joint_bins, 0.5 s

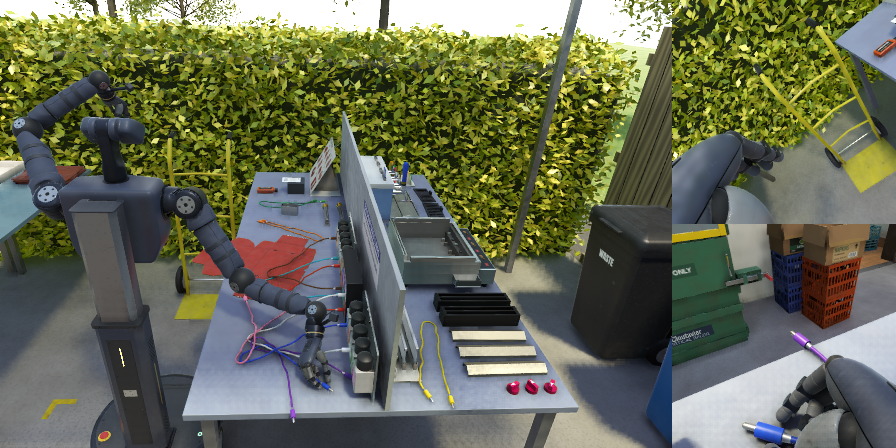R joints -16 30 128 58 -50 -70 124, -350 -689 18, -42 -45 -79, -71 70 -2, 11, tips 15 28 124, 15 65 126, 7 43 74, -10 40 66, -21 39 60. L joints 129 33 -82 85 91 -99 52, 529 143 589, 0 0 -100, -100 0 0, 96, tips 15 12 123, 21 -106 124, 4 -106 125, -13 -107 122, -28 -104 102. Torso joints 759. Base. Camera -1353 -631 1081, 89 -7 -45, -6 -100 4

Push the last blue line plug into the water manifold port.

127 129 128 123 128 131 132 18 128 131 129 128 123 128 128 128 128 128 128 128 128 128 128 128 128 128 128 128 128 128 255 128 128 128 128 128 128 128 128 128 128 128 128 128 128 128 128 128 128 128
